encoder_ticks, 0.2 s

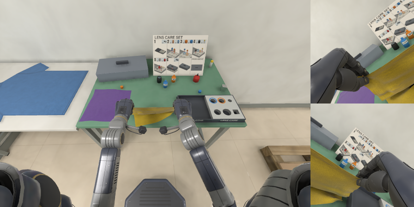R joints -37 -10 14 116 -32 -38 34, 494 -109 980, 61 3 -79, 79 5 61, 0, tips 14 44 125, 22 53 127, 4 53 127, -12 49 121, -28 50 109. L joints 40 -17 -47 117 -11 -31 -2, 493 126 981, 60 -3 -80, -80 4 -60, 0, tips 15 -39 125, 22 -51 126, 4 -49 126, -12 -49 121, -27 -49 110. Torso joints 644. Base. Head 0 52. Camera 107 0 1499, 62 0 -78, 0 -100 0
1629,1933,2207,3368,1688,1620,2431,0,14,44,125,22,53,127,4,53,127,-12,49,121,-28,50,109,2508,1852,1518,3383,1928,1698,2020,0,15,-39,125,22,-51,126,4,-49,126,-12,-49,121,-27,-49,110,644,0,0,2048,2048,2635

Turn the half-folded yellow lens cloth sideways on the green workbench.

1627,1981,2230,3387,1767,1554,2337,0,17,60,119,20,41,122,5,46,124,-12,49,121,-28,49,109,2539,1912,1457,3400,1902,1609,2078,0,16,-58,118,20,-40,121,4,-45,124,-12,-48,121,-27,-49,109,644,0,0,2048,2049,2634
